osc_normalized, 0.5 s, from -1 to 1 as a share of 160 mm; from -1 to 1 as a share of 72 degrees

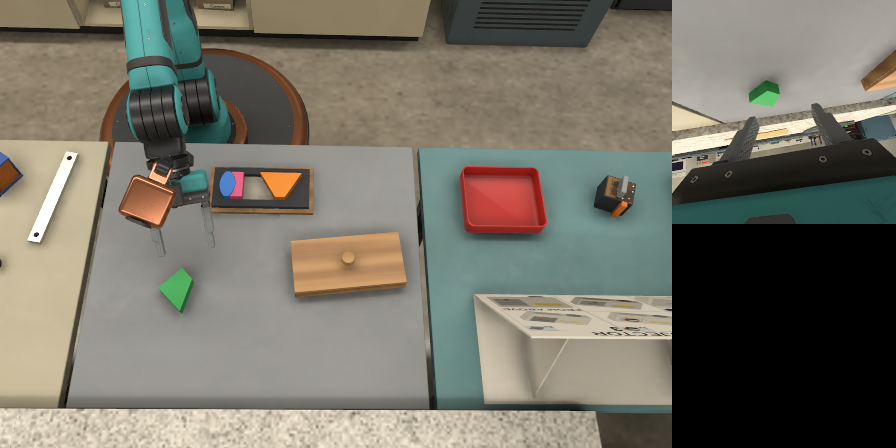R 590 101 76, 73 16 -67, -21 98 0, 74. Camera 1022 325 1050, -44 3 -90, 0 100 3

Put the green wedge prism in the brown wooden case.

[0.153, -0.071, -0.009, -0.002, 0.009, 0.224, -0.35]
